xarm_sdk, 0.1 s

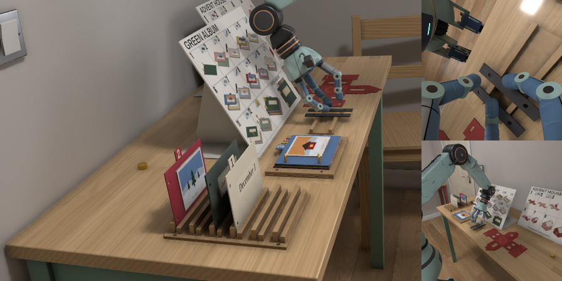R 365 85 50, -57 1 -82, 82 0 -57, 31, tips 0 -24 146, 20 12 147, -20 12 147. Base. Camera 107 1459 503, 36 -86 -35, -93 -35 -11
arm.set_servo_cartesian([364.6, 85.5, 49.9, -145.5, -0.2, 89.8])
arm.set_gripper_position(186)
arm.move_thumb(0.0, -23.6, 146.4)
arm.move_index(20.3, 11.9, 146.6)
arm.move_middle(-20.3, 12.0, 146.8)
base.move(0.0, 0.0, 0.0)

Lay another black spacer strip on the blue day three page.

arm.set_servo_cartesian([364.4, 87.2, 46.9, -145.5, -0.3, 90.3])
arm.set_gripper_position(187)
arm.move_thumb(0.0, -23.9, 146.3)
arm.move_index(20.3, 12.0, 146.5)
arm.move_middle(-20.3, 12.1, 146.7)
